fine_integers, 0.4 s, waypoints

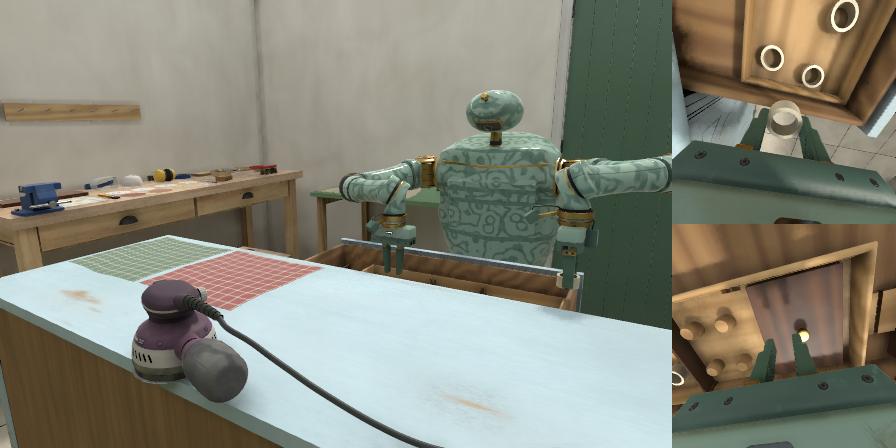R 582 -138 93, 0 0 -100, 1 -100 0, 24. L 584 285 143, 0 1 -100, -100 0 0, 42. Base. Camera 1622 386 486, -81 -55 -22, -56 83 -2
58189,-13799,9323,-31390,-112,-9,2387,58368,28546,14276,-22177,22162,93,4167,0,0,0

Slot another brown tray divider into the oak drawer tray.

58255,-28510,9369,-31435,-99,72,2387,58368,28557,14275,-22180,22172,113,3169,6,19,-2
